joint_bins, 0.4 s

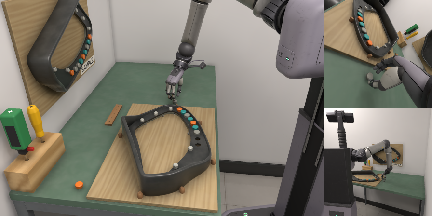R joints 127 46 -20 104 -112 32 23, 382 -331 36, 0 0 -100, 72 70 0, 26, tips 12 20 104, 20 59 106, 5 58 106, -8 34 55. Torso joints 806. Base. Camera 571 729 583, -11 -87 -49, -99 13 -1

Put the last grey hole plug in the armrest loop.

121 131 133 124 129 127 126 82 128 128 128 128 128 128 128 128 128 128 128 128 128 128 128 128
